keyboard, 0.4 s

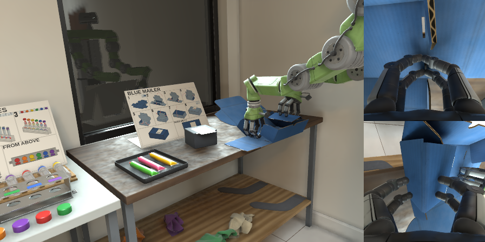R 524 356 1385, -41 88 -22, -70 -46 -55, 54, tips 18 -37 136, 18 34 138, -18 31 137, -18 -34 136. L 331 412 1277, 4 100 7, -85 7 -52, 0, tips 18 1 142, 18 -11 143, -18 -6 144, -18 6 144. Base. Camera 426, -2 24 97, 100 7 0

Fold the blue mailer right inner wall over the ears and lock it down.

R> d2 r42 w1 i5 e1 l7 x11 index 0 9 2 middle 0 5 -1 ring 0 -1 0 L> thumb 0 -4 -1
